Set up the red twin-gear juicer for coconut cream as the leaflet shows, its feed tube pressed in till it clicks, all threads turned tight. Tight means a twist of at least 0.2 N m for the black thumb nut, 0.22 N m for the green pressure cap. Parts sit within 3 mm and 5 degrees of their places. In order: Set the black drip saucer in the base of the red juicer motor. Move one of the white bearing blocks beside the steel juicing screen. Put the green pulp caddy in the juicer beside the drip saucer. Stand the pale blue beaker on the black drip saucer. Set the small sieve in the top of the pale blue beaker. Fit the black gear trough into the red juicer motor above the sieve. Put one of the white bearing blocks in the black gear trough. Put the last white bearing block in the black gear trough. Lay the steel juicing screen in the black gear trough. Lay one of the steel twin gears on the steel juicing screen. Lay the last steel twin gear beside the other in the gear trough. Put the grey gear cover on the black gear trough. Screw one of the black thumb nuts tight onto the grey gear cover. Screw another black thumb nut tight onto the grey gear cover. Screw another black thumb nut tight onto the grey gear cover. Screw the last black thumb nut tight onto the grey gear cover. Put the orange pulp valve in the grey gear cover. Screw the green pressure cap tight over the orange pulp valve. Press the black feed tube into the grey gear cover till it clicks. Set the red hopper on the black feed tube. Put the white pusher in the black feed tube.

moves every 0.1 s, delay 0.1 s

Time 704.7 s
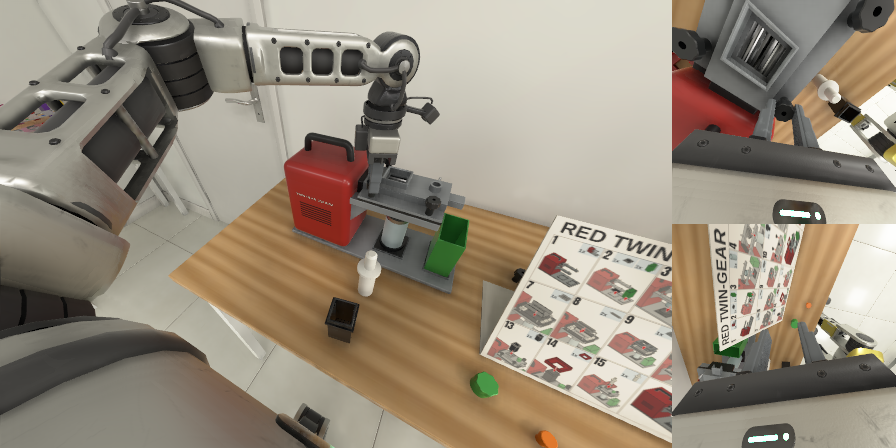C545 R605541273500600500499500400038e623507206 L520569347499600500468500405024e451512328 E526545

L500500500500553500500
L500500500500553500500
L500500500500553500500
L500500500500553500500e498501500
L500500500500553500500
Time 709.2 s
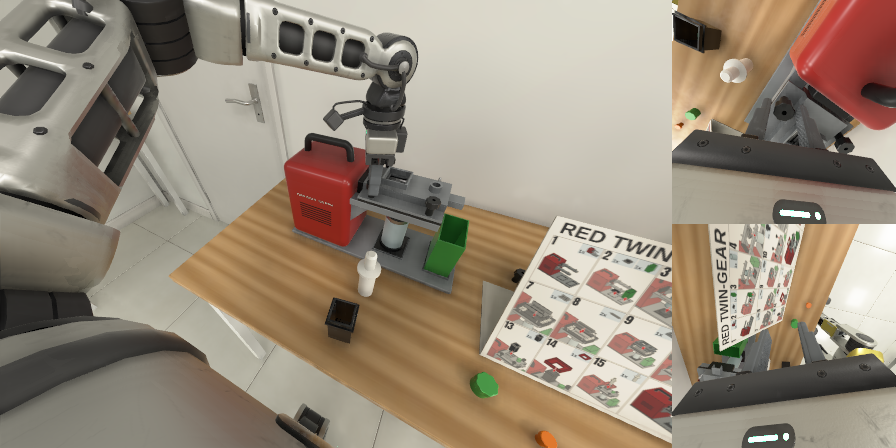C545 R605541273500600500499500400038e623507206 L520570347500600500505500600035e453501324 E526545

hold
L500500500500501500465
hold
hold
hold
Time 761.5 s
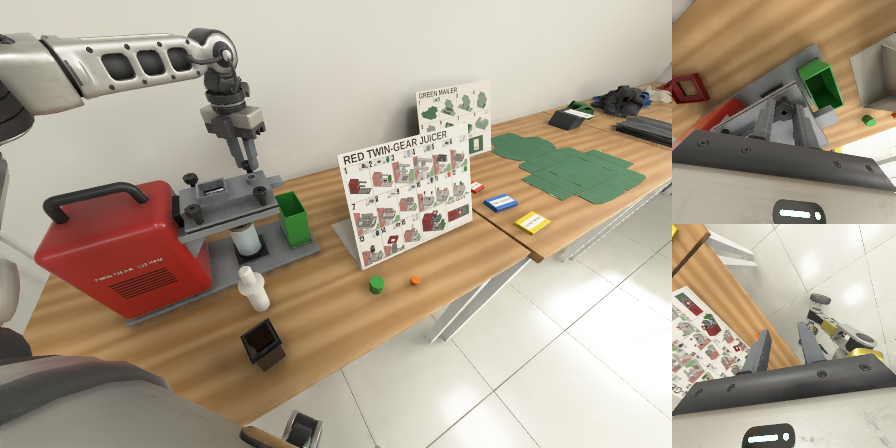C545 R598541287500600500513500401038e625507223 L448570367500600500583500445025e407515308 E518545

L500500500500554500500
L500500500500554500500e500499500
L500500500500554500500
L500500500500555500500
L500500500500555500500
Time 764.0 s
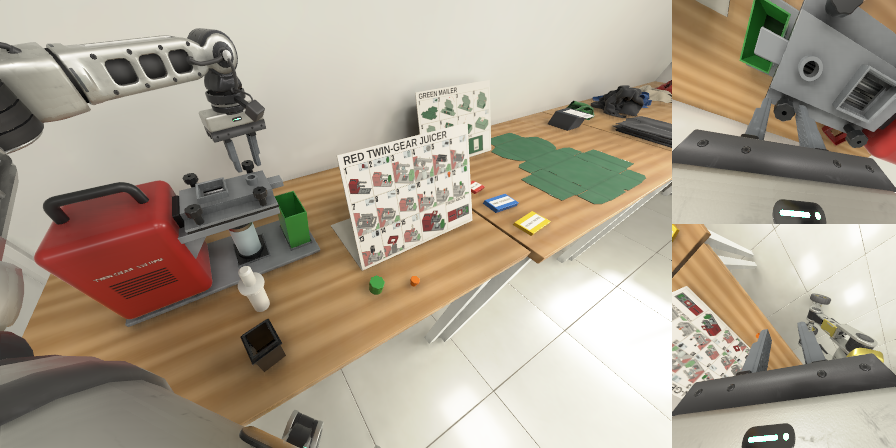C545 R598541287499600500513500401038e625507223 L448570367500600500444500417035e407517308 E518545

L500500500500445500500e500496499
L500500500500445500500
L500500500500445500500
L500500500500445500500
L500500500500446500500
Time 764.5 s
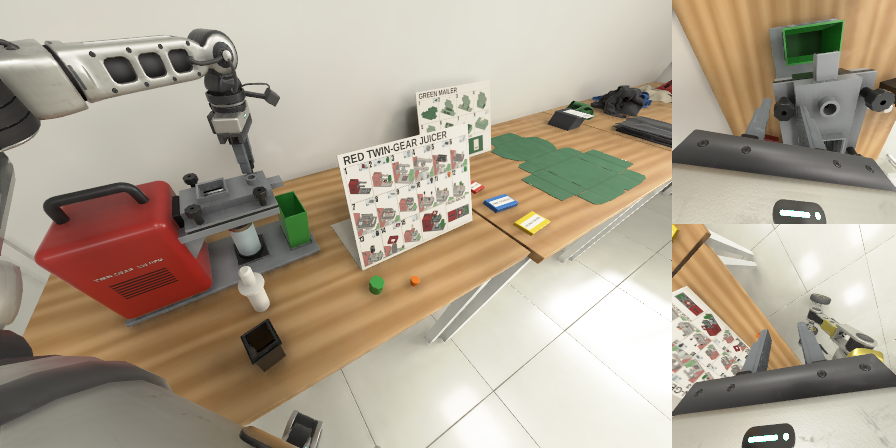C545 R598541287500600500513500401038e625507223 L448570367500600500533500406035e407516308 E518545

L500500500500446500500e500496499
L500500500500445500500
L500500500500445500500
L500500500500446500500
L500500500500446500500
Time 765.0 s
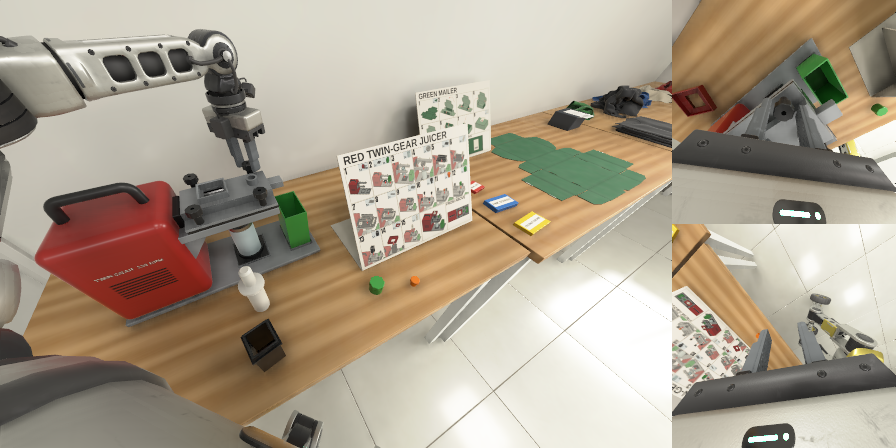C545 R598541287500600500513500401038e625507223 L448570367500600500599500488035e407515308 E518545

L500500500500445500500e501494499
L500500500500445500500
L500500500500446500500
L500500500500446500500
L500500500500445500500
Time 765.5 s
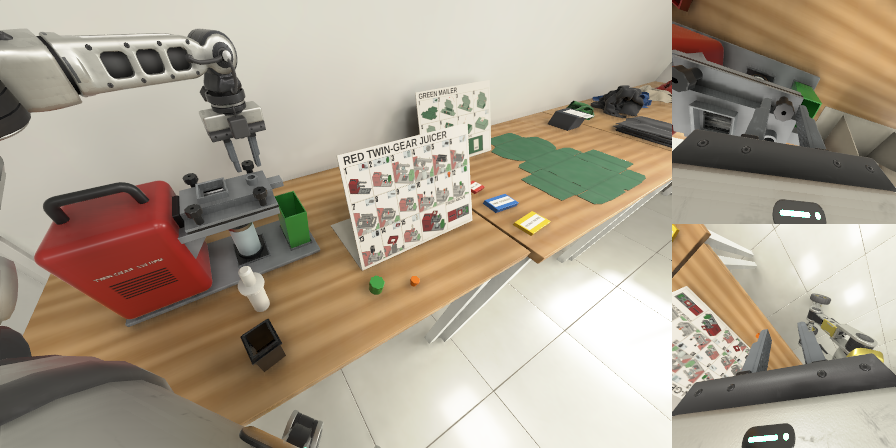C545 R598541287499600500513500401038e626507223 L448570368500600500563500578035e407513308 E518545

L500500500499445500500
L500500500499458500500
L500500500500479500500
hold
hold
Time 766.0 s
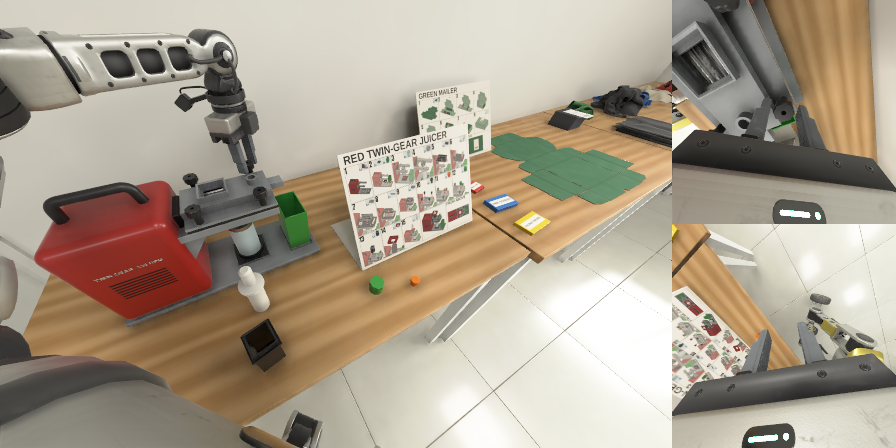C545 R598541287500600500513500401038e625507223 L448570367500600500518500598035e408513308 E518545

hold
L500500500500514500500
L500500500500525500500e501498500
L500500500500519500500
hold
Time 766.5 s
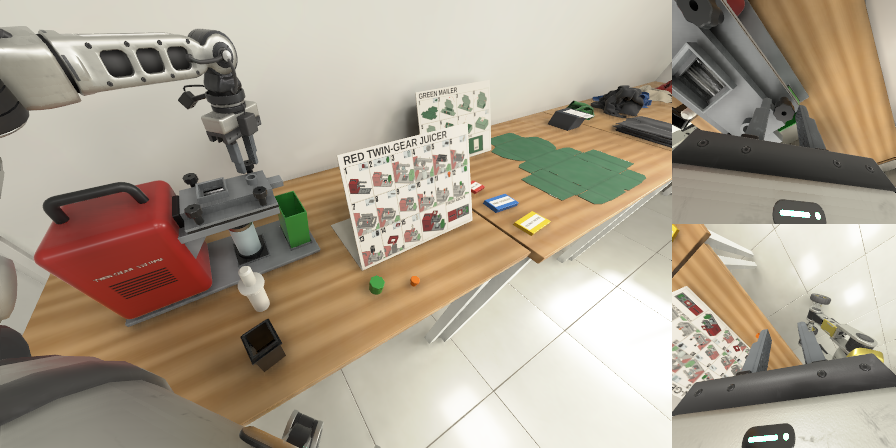C545 R598541287499600500513500401038e625507223 L448570368500600500541500591035e408512308 E518545

hold
hold
L500501500500500500464
hold
hold
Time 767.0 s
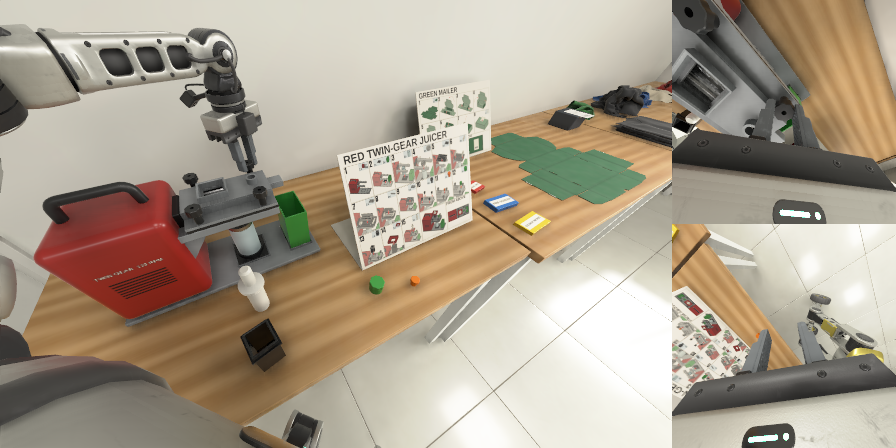C545 R598541287500600500513500401038e625507223 L448570367500600500542500591024e408512308 E518545

hold
L500500500500511500500
L500500500500532500500
L500500500500547500500
L500500500500551500500
L500500500500551500500
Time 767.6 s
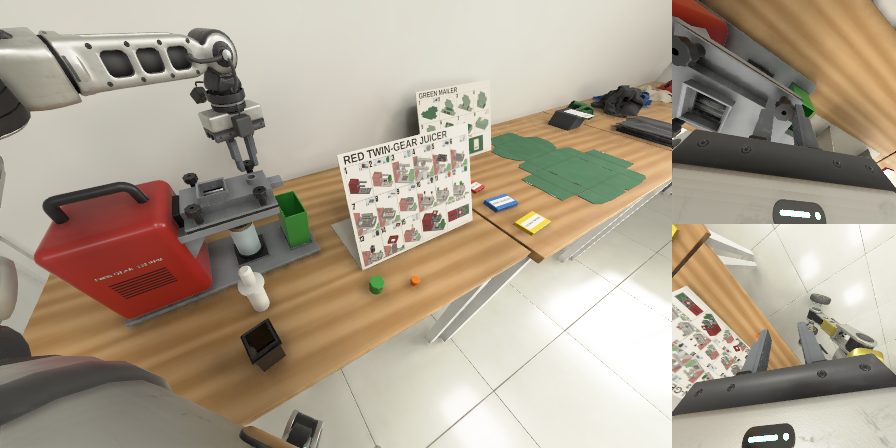C545 R598541287500600500513500401038e625507223 L448570367500600500585500552024e407514308 E518545

L500500500500551500500e500500500
L500500500500552500500
L500500500500552500500
L500500500500552500500
L500500500500552500500
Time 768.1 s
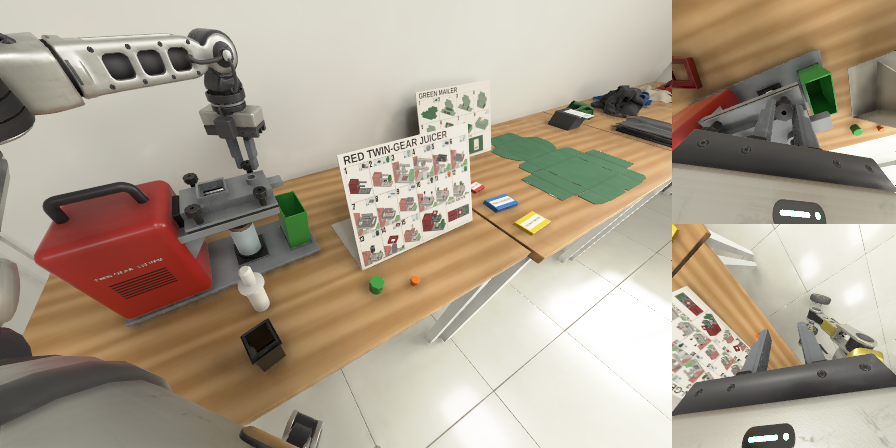C545 R598541287500600500513500401038e625507223 L448570367500600500595500469024e407515308 E518545

L500500500500551500500
L500500500500551500500e500499500
L500500500500552500500
L500500500500552500500
L500500500500552500500
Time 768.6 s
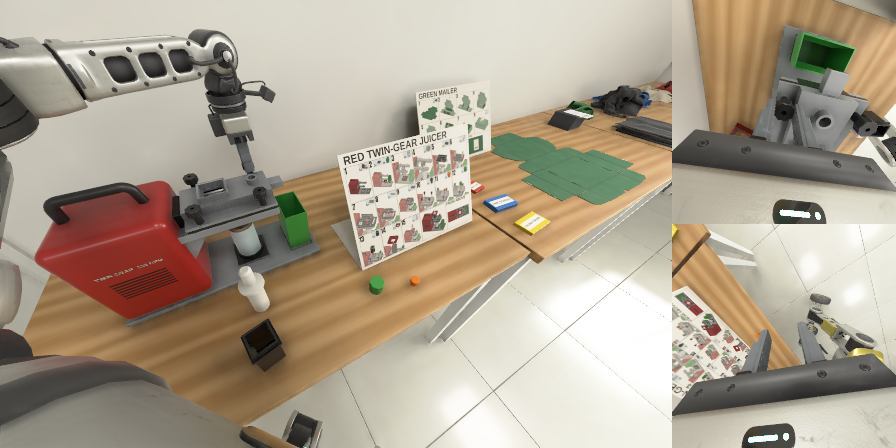C545 R598541287500600500513500401038e626507223 L448570367500600500520500402024e407516308 E518545

L500500500500552500500
L500500500500552500500
L500500500500553500500e500500500
L500500500500542500500
L501500500500523500500
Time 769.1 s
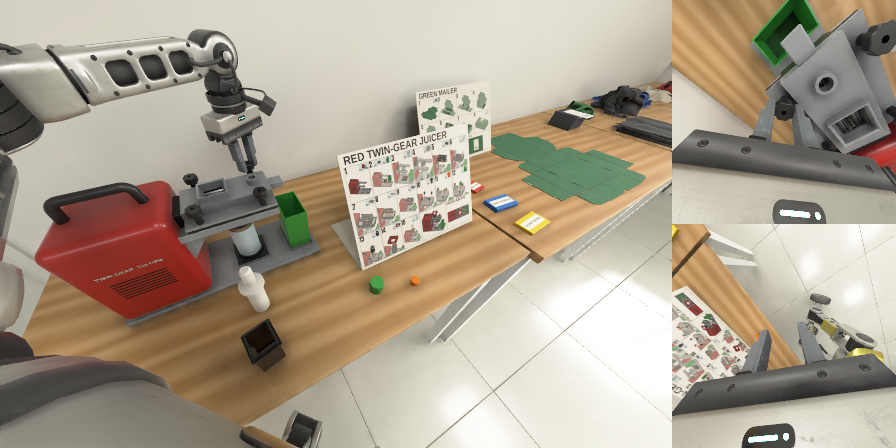C545 R598541287499600500513500401038e625507223 L448570368500600500442500419025e407517308 E518545

hold
hold
L500500500500521500500
L500500500500537500500
L500500500500529500500
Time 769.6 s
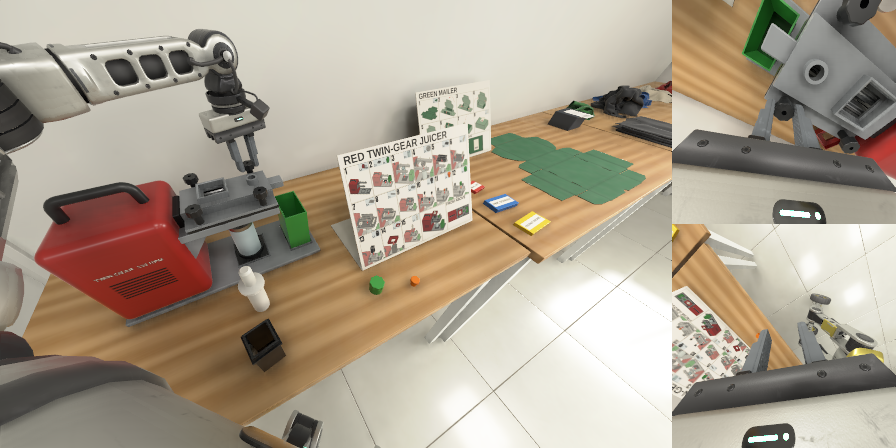C545 R598541287499600500513500401038e625507223 L448570368500600500421500439027e407518308 E518545

hold
hold
hold
L500500500500501500512
hold
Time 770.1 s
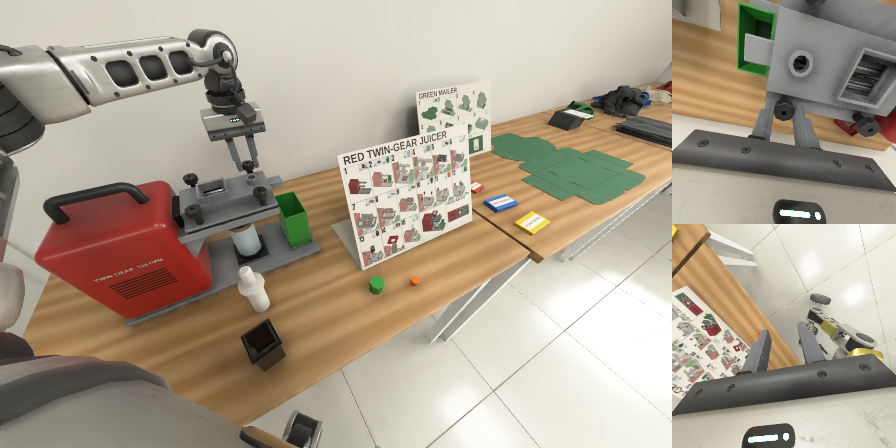C545 R598541287500600500513500401038e625507223 L448570367500600500411500454028e407518308 E518545

hold
hold
L501495500
L501485499
L508477496500502500500
L519476492500504500500
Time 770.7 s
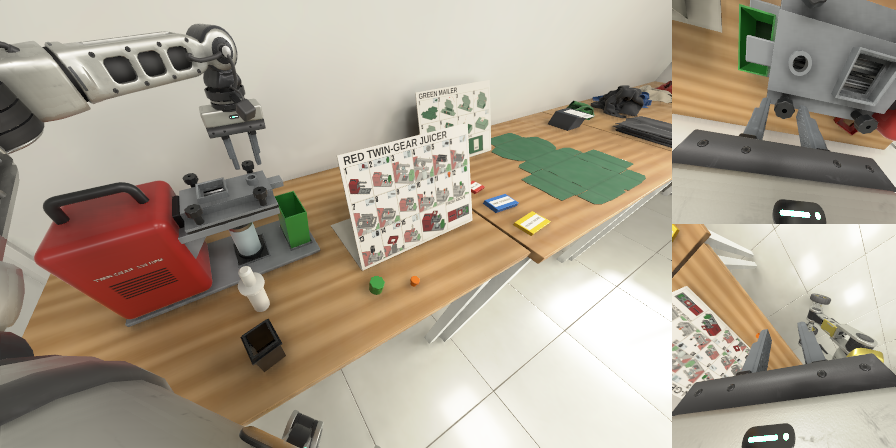C545 R598541287500600500513500401038e625507223 L448566367500600500411500455038e407516308 E518545

L534482486500506500500e511488504
L546492480500509500500e516489507
L553501476500511500506
L554508475499512500500
L554513476499512499500
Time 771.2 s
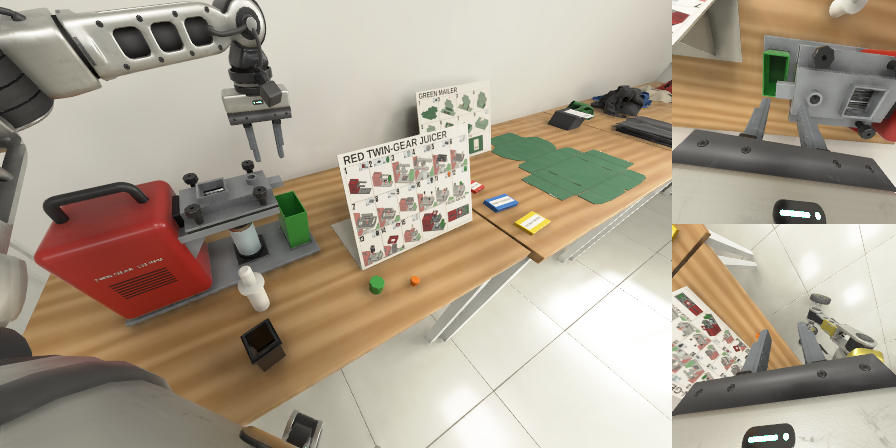C545 R598541287500600500513500401038e625507223 L470560358500600501405500469044e416512313 E518545

L554516476500512499500
L554517476500513500500
L553519476500513500500e536502512
L551523478500512499500e537503510
L549527478500512499500
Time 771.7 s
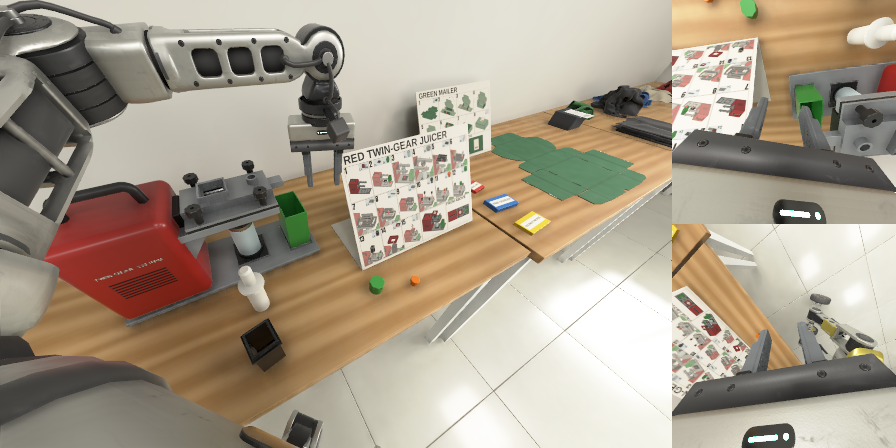C545 R598541287500600500513500401038e625507223 L500570345500600500400500492044e434513319 E518545

L547531479500512500500
L547532480500511500500
L546533479500511499500
L546533479500510499500
L546534480500510500500
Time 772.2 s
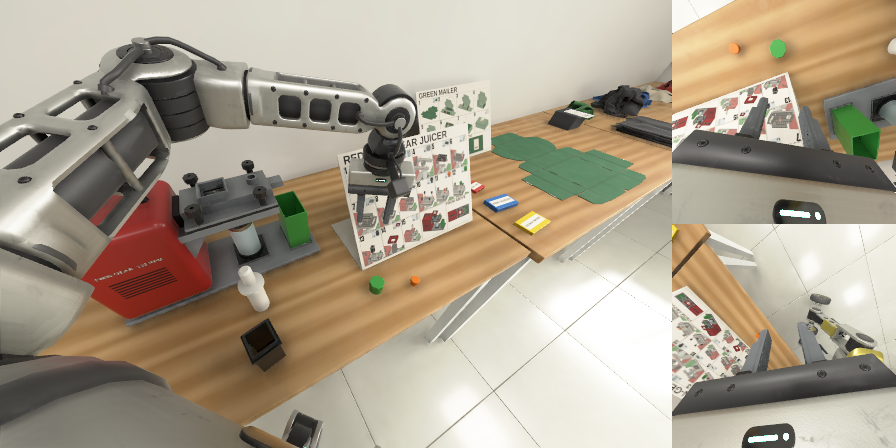C545 R598541287500600500513500401038e625507223 L525587333500600500401500514044e457522321 E518545

L546534480500510500500
L543535481500509499500
L537537484501507499500
L526535488501505499500
L513530494
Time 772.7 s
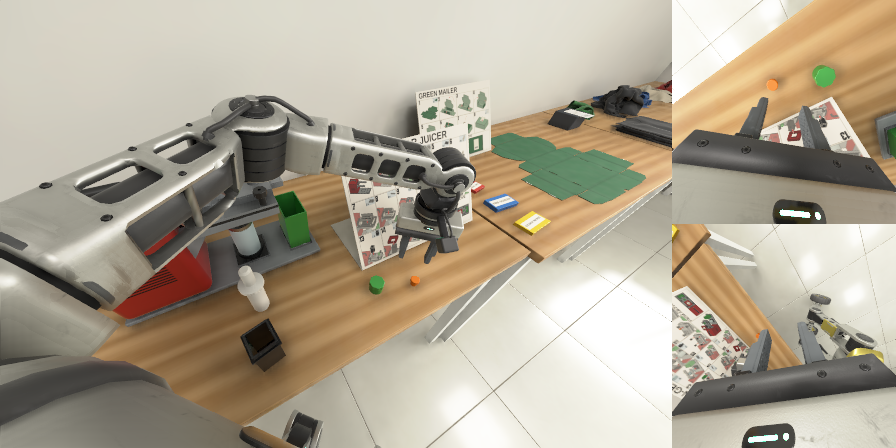C545 R598541287500600500513500401038e625507223 L548606324500600500404500529044e479534316 E518545

L504521499
L501510501500500500500
hold
hold
hold
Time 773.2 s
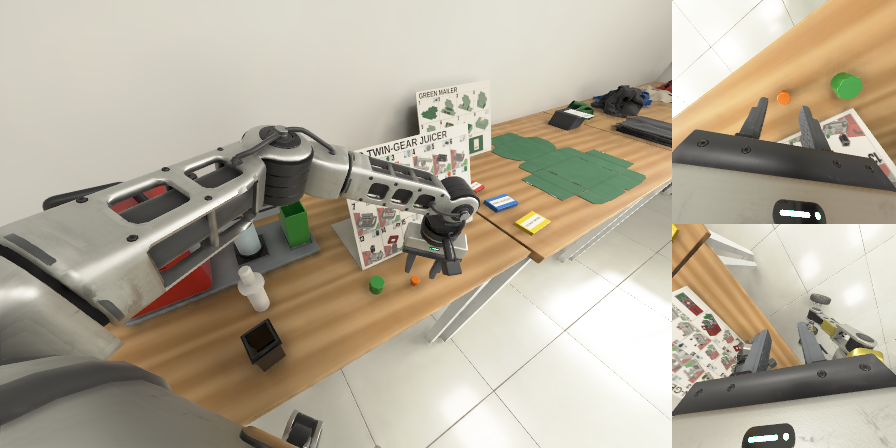C545 R598541287500600500513500401038e625507223 L550613323500600500405500530044e481538315 E518545

hold
L500508501
L500516501
L500521500
L500521500
L500515500
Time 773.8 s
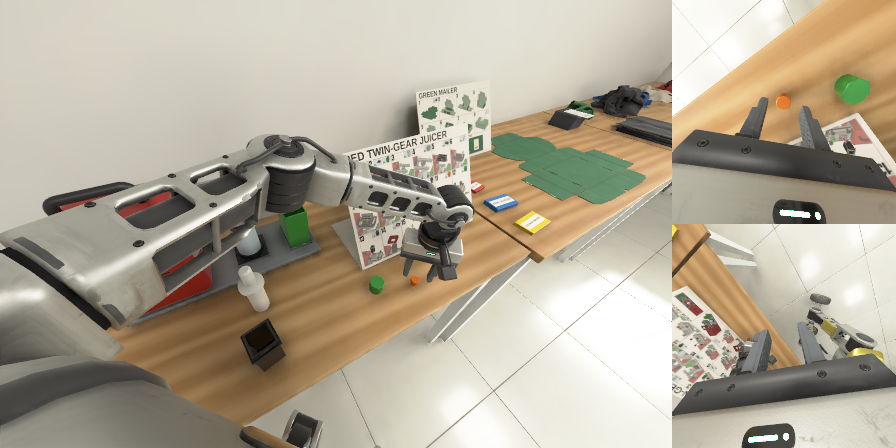C545 R598541287500600500513500401038e625507223 L550620323500600500405500530044e482542313 E518545

L500508500
hold
hold
L500499500500500500460
L500499500500500500460
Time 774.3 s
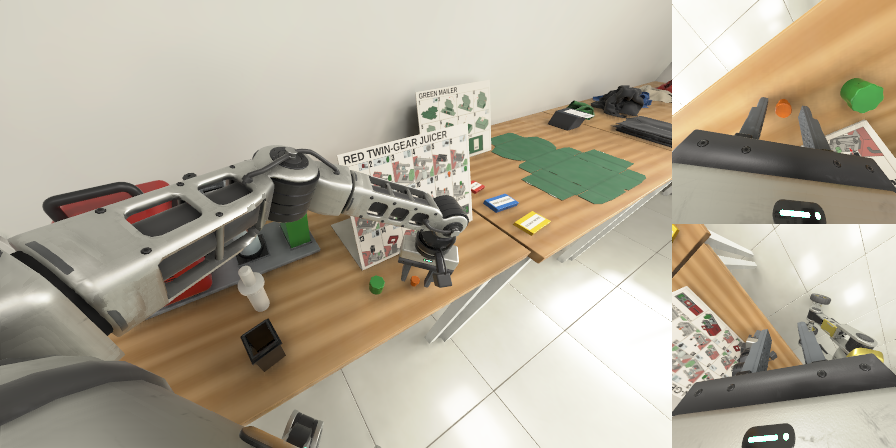C545 R598541287500600500513500401038e625507223 L550623323500600500405500530042e483544313 E518545

L500500500500500500460
L500500500500500500490
L500500500500500500490
L500500500500500500490
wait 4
L498490501
L495479502
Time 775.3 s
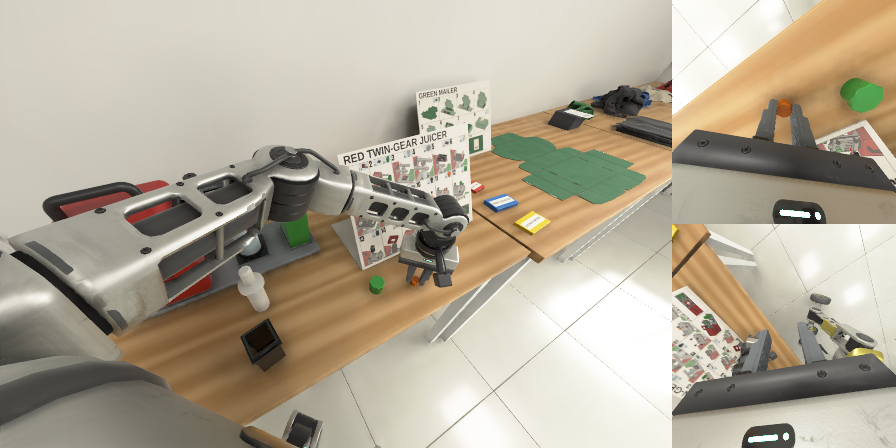C545 R598541287499600500513500401038e625507223 L549622323500600500405500530020e482543313 E518545

L484470505500497500500e481476512
L471466509500494500500
L459462514500491500500
L454461515499490500500
L452460516499489500500
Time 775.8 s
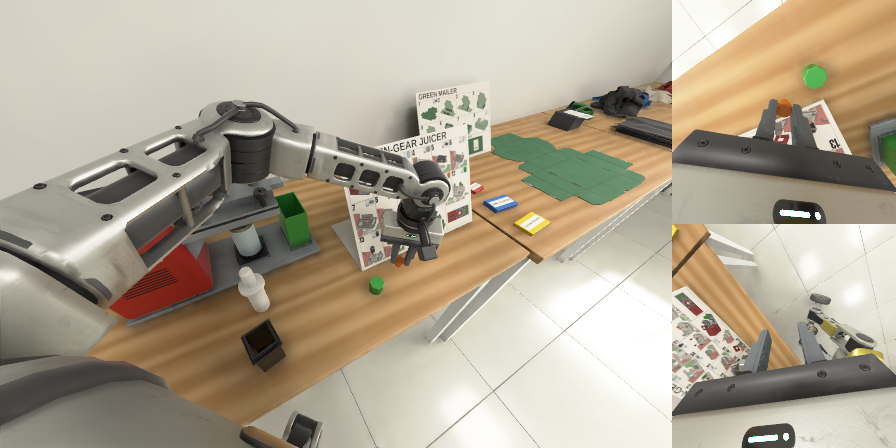C545 R598541287499600500513500401038e626507223 L533604329501600501402501519020e463529321 E518545

L451460516499488501500
L451461516499488501500
L450462516500488501500
L449464516500487501500
L448464517499486500500
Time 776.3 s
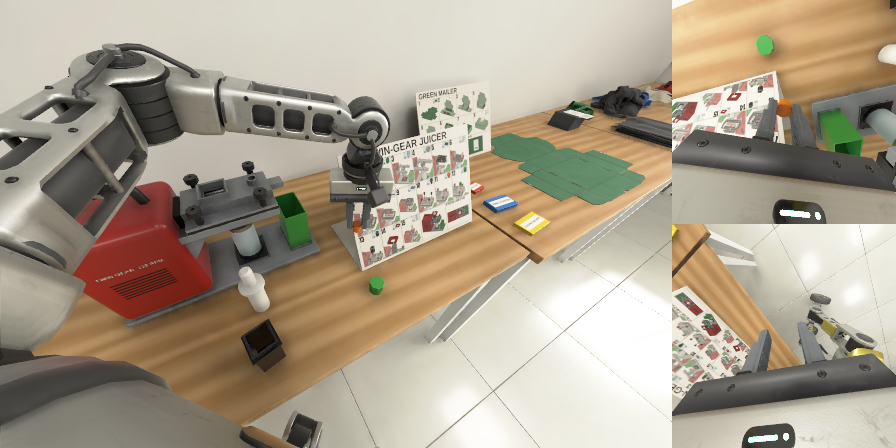C545 R598541287499600500513500401038e626507223 L504581338500600500400500493020e437518320 E518545

L448465518499486500500e457484486
L447467518500486501500
L447467517500486501500
L447468517500487500500
L445472518500487501500
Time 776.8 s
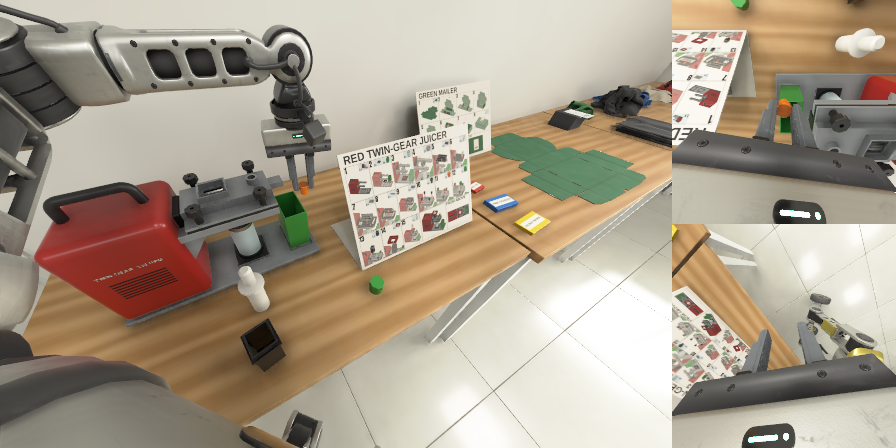C545 R598541287499600500513500401038e625507223 L475563347501600500405501468020e414512311 E518545

L445477519500487501500
L450486517500489500500
L457496514500491500500e481503487
L474508509500495501500e489502492
L490515504
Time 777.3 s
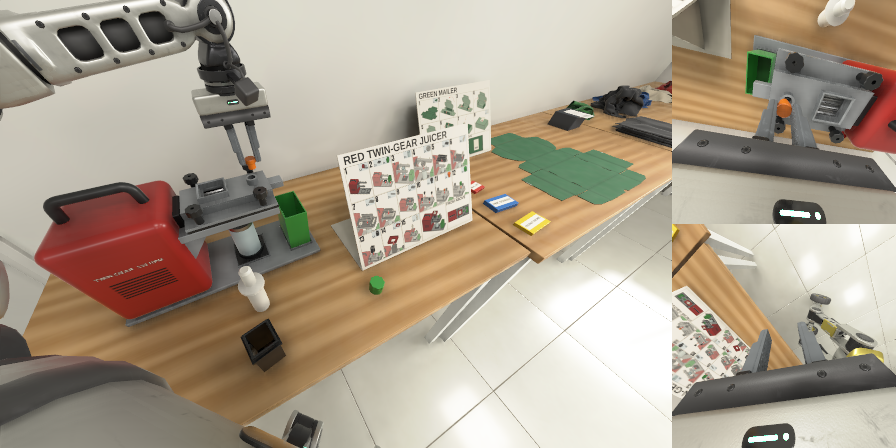C545 R598541287500600500513500401038e626507223 L454560354500600500411500454020e403513304 E518545

L498512501
hold
hold
hold
hold
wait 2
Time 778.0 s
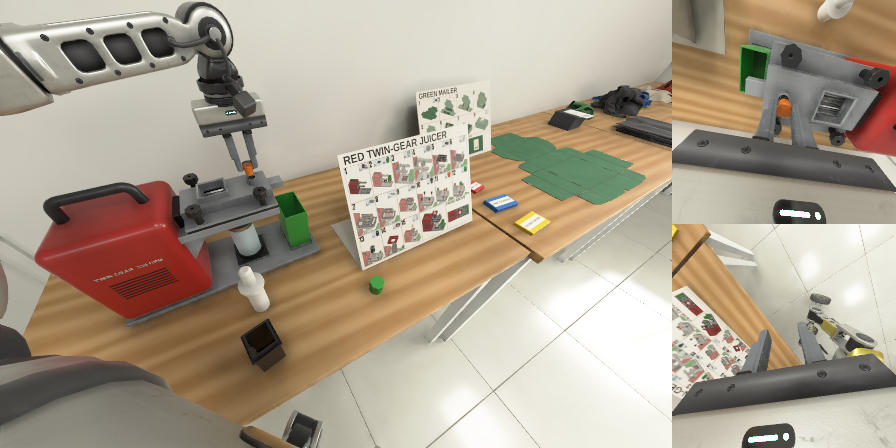C545 R598541287499600500513500401038e625507223 L454562354500600500411500454020e402514304 E518545

L501502500
L502504499
L501506499
L500508500
L500508500
L500507500
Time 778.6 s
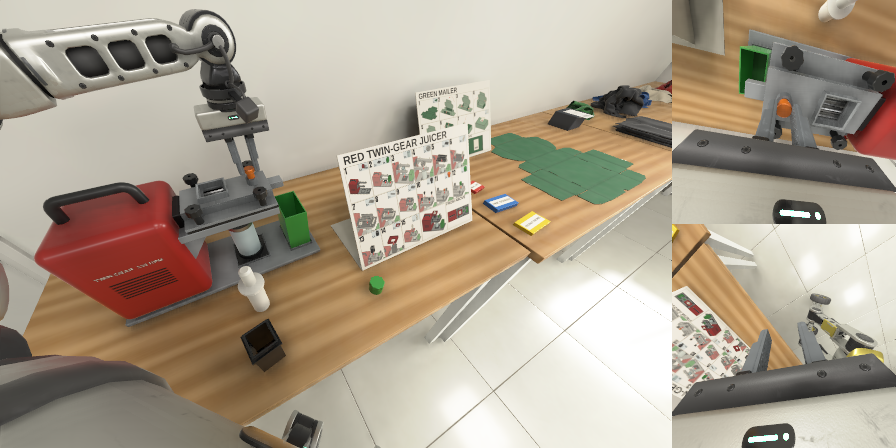C545 R598541287500600500513500401038e625507223 L454565354500600500411500454020e402515304 E518545

L500506500
L500505500
L500503500
hold
hold
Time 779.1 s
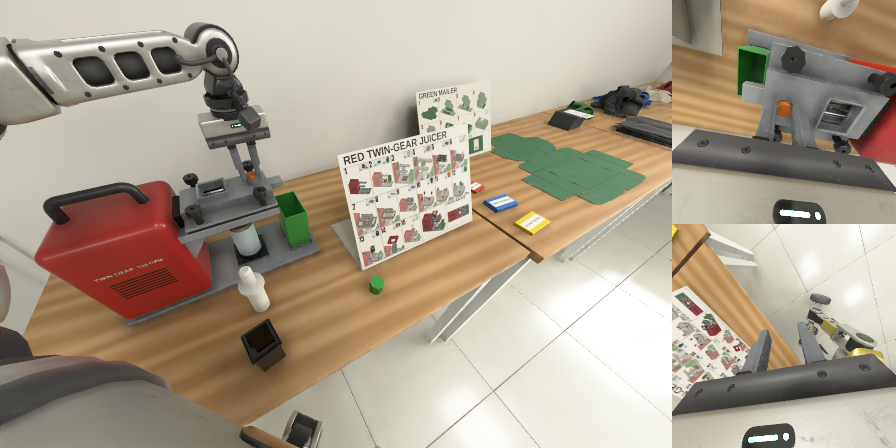C545 R598541287500600500513500401038e625507223 L454567354500600500411500454020e402516304 E518545

L500500500500500500512
hold
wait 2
L501495500500499500500
L501485500500497500500
L508478496500492500500
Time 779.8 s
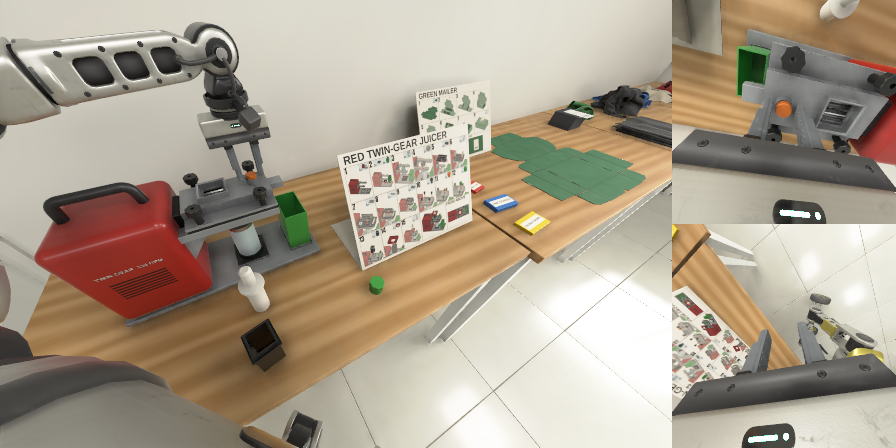C545 R598541287500600500513500401038e626507223 L454566354500600500412500453032e402515304 E518545

L519478491500483500500
L531484485500475500524
L541492480500469500500
L545503478500467500500e522488511
L544513479499466500500
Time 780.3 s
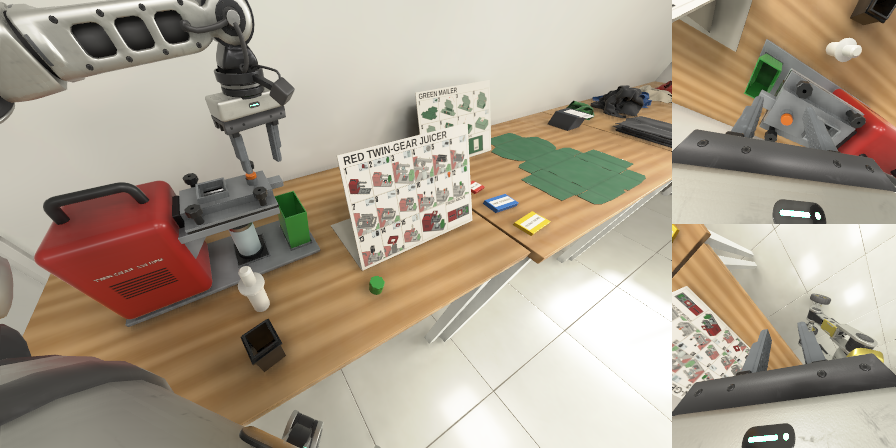C545 R598541287500600500513500401038e626507223 L469558347500600501438500422056e410509308 E518545

L540521481500465500500
L537527482500465499500
L536529483500466499500
L535531483500466499500
L535531483500466500500e529502511
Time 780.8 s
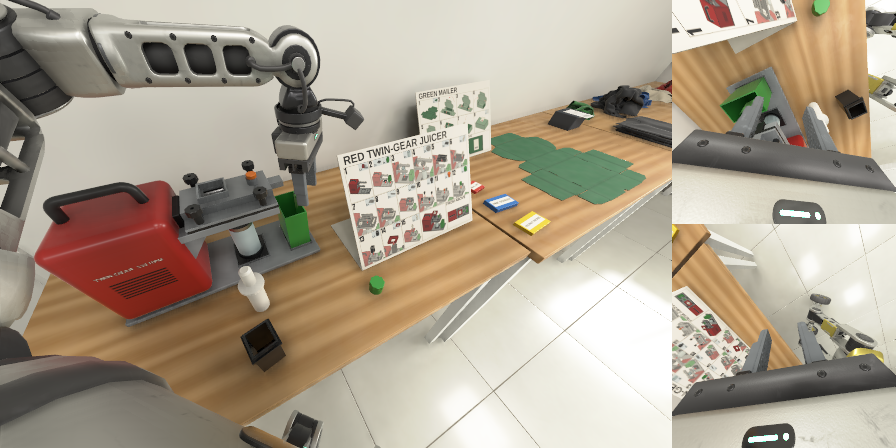C545 R598541287500600500513500401038e626507223 L490571337500600500497500400056e424510315 E518545

L535530483500466499500e532501510
L535531484500466499500
L535532483500466500500
L536533482500465500500
L537535483500465499500
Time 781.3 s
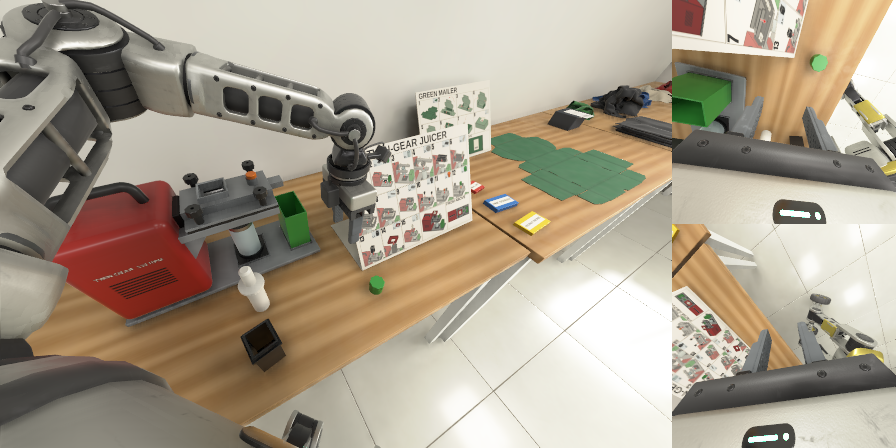C545 R598541287500600500513500401038e625507223 L509588328499600500557500418056e443513320 E518545

L536537483500467499500
L532540485501468499500
L523539489501475500500
L512533495500485500500
L504522499500493499500
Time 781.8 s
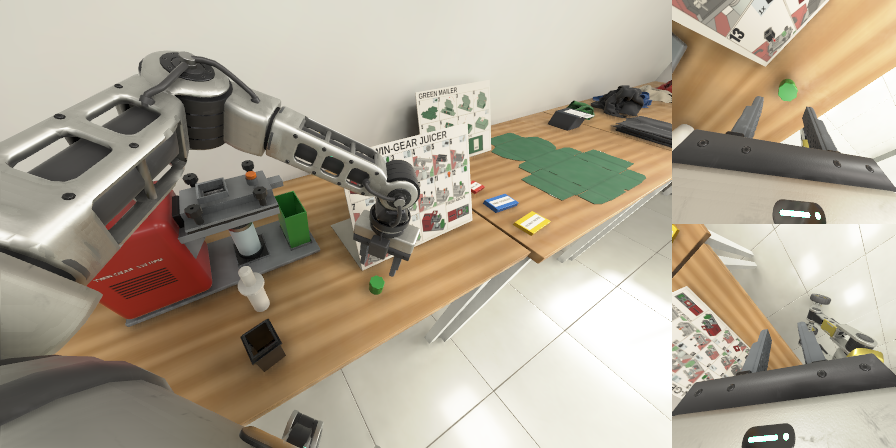C545 R598541287500600500513500401038e625507223 L526610320499600500592501460056e460524321 E518545

L500510500
hold
hold
hold
hold
L500507500
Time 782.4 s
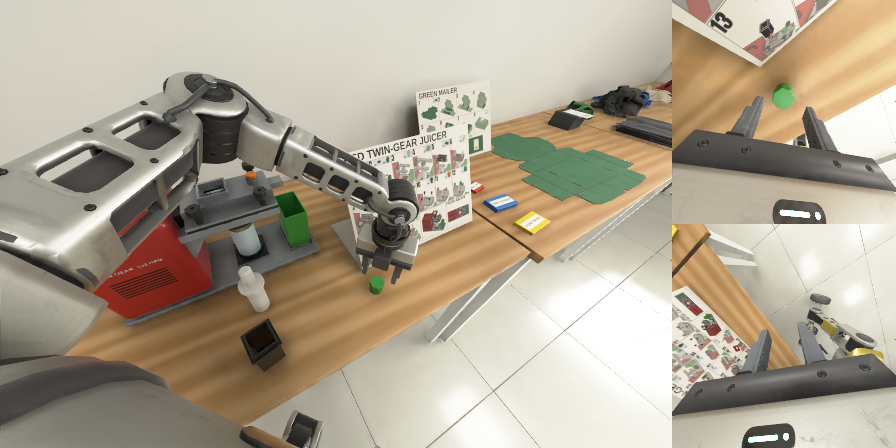C545 R598541287500600500513500401038e625507223 L526612320500600500592500462056e461526321 E518545

L499516500
L499523500
L500525501
L500518500
L500508500
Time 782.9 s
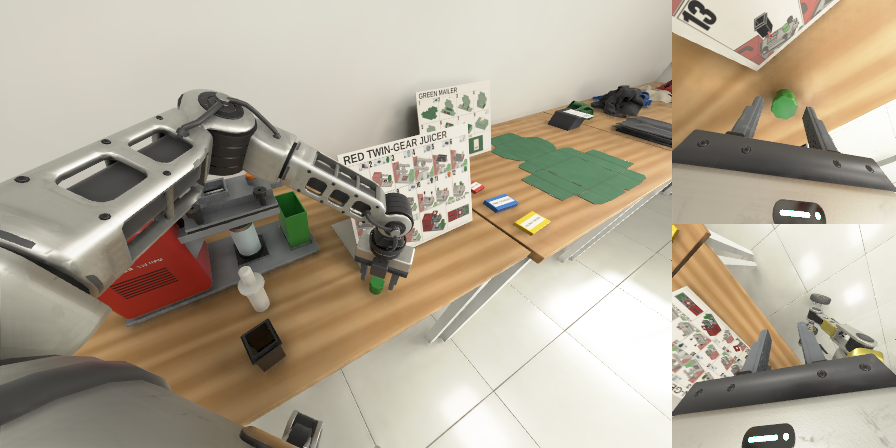C545 R598541287499600500513500401038e625507223 L525623320500600500592500462056e463532321 E518545

L501502500
hold
L500500500
L500500500500500500460
L500500500500500500460
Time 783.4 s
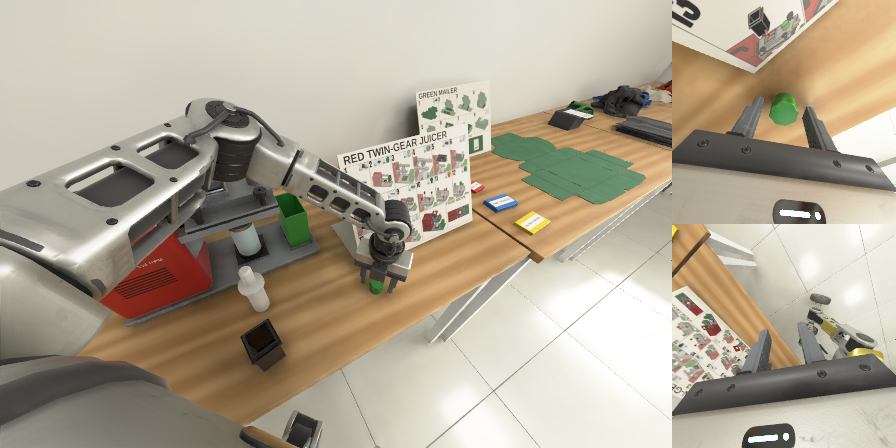C545 R598541287500600500513500401038e625507223 L526623320500600500592500462035e463532321 E518545

L500500500500500500465
hold
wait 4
L500489500500498500500e501489501
L500479500500494500500e497484501
L500474500500486500500e496483500
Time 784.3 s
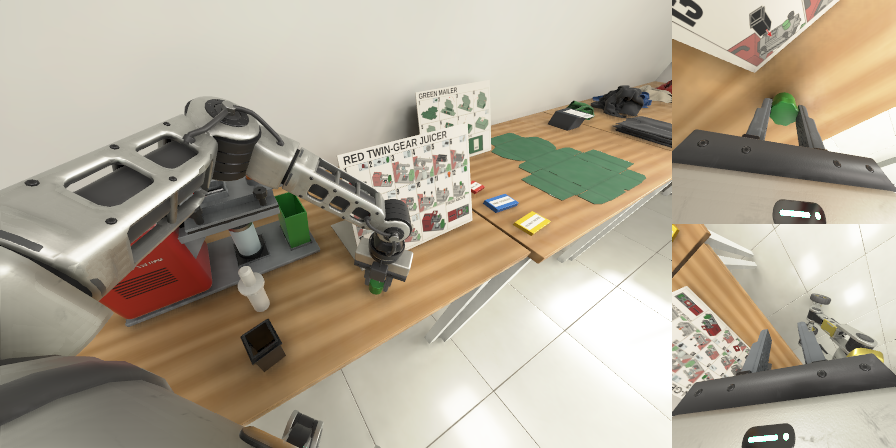C545 R598541287499600500513500401038e625507223 L526620320500600500593500464034e462529321 E518545

Re500501500 L500476500500478500500
L499478500500474501500
L500478500500472500500
L500481499499471500500
L500481501500471500500
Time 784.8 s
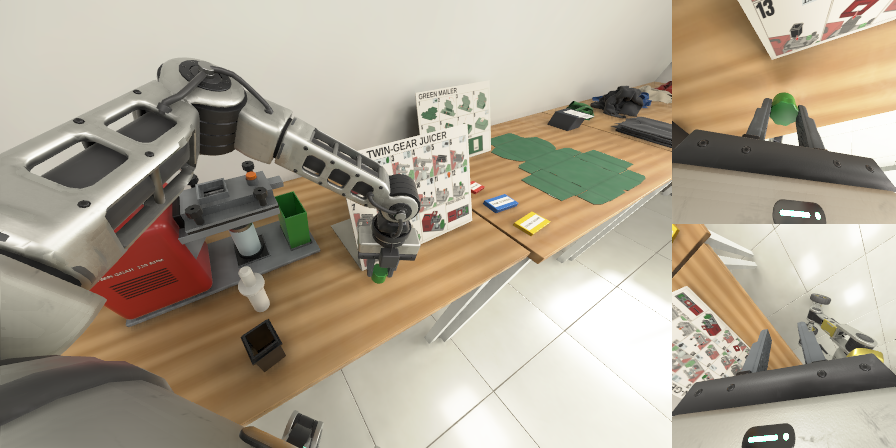C545 R598541287500600500513500401038e626507223 L526608320500600501600500507034e461520321 E518545

L500481500500471500500
L500481500500471500500
L500481500500471500500
L500482500500472500500
L500485500500477500500
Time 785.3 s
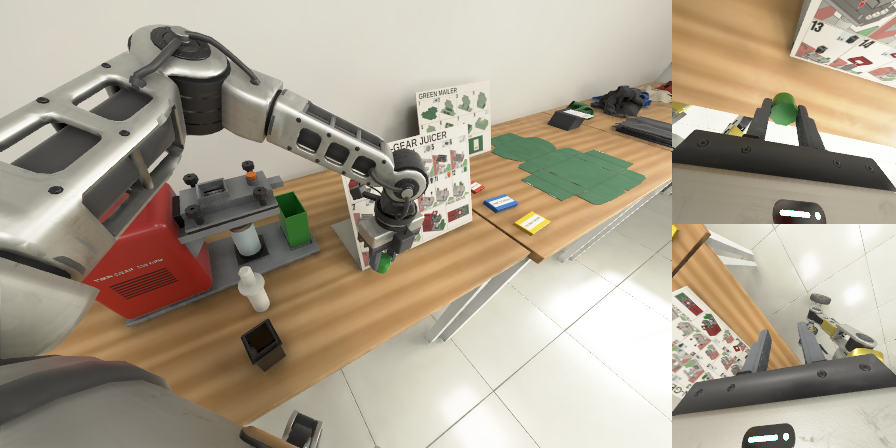C545 R598541287499600500513500401038e625507223 L525598320500600501581499558034e459514320 E518545

L500489500500483500500
L500494500499491501500
hold
L501500500500500500500
hold
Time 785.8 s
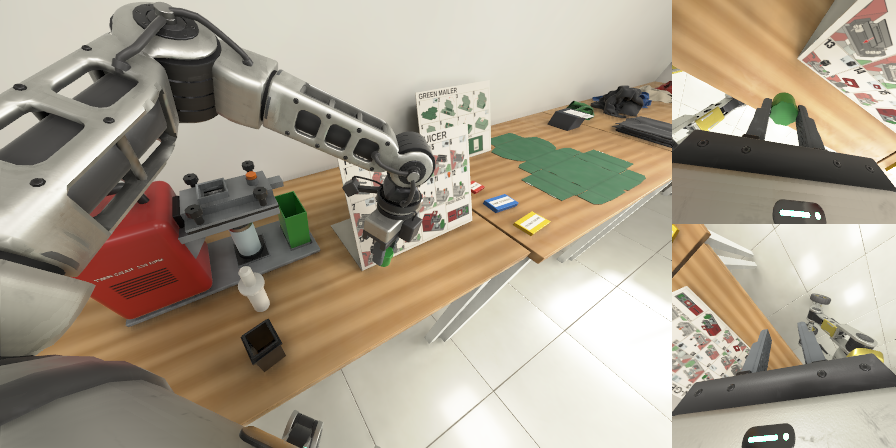C545 R598541287499600500513500401038e625507223 L526594320499600500567500574034e459512320 E518545

hold
B499500499
B491500490
B477501474
R500499497 B462501457
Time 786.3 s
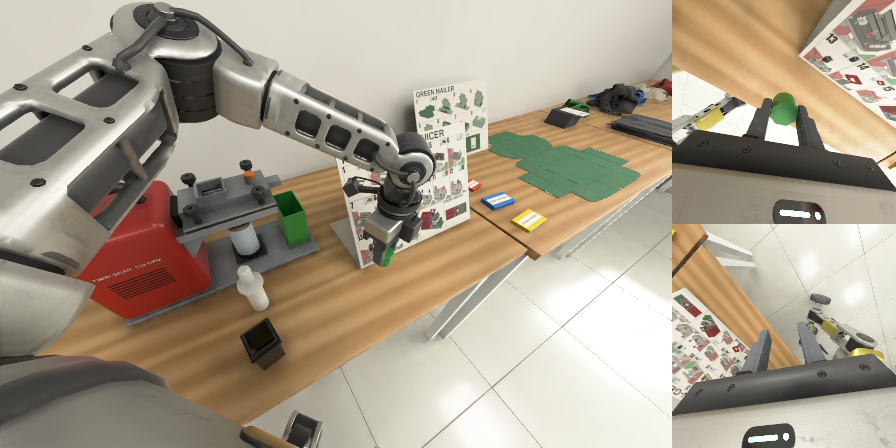C545 R598541287499600500513500401038e625507222 L526594320499600500568501574034e459512318 E518545

R500498495 B451502444
R501499497 L501499498 B444503437
B444504436
B450503442
B461502454
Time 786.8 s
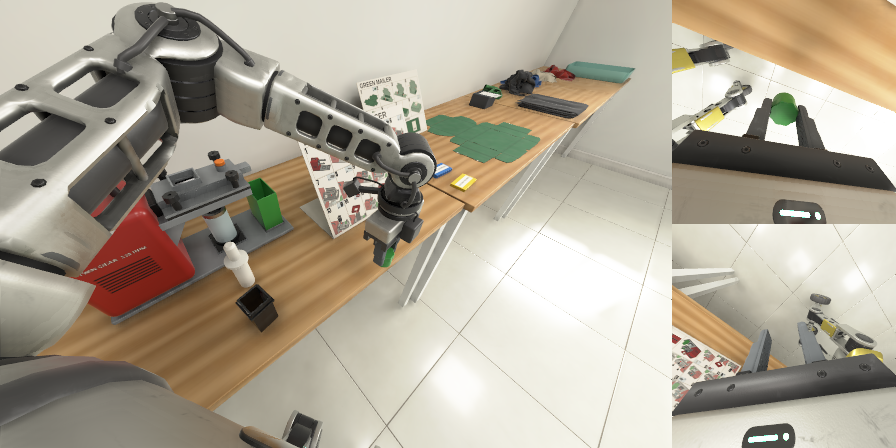C545 R599541287499600501513501401038e626508224 L526594320499600501568500574034e459512320 E518545

B475501471
R499501503 L499501502 B489500490
B490500511
B477499530
R498499500 L498499499 B461498546
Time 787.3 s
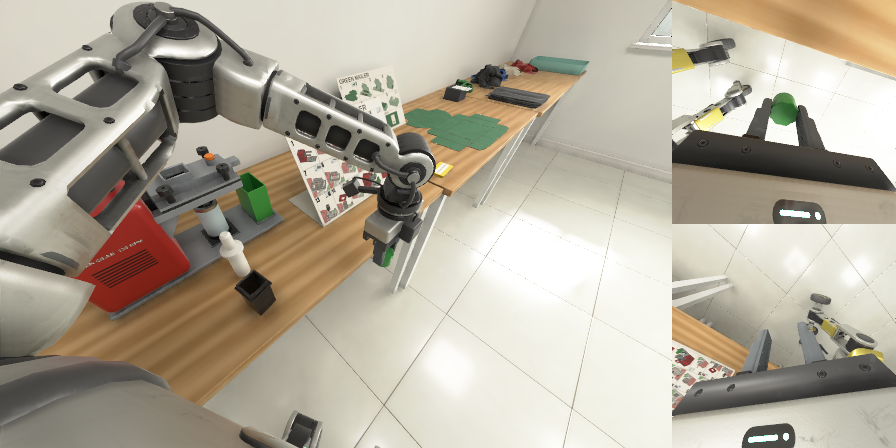C545 R598541287499600500513500401038e625507222 L525594320499600500568501574034e458512318 E518545

B450498556
B446498560
L500500501500499500500 B449497557
B459498546
B474499530
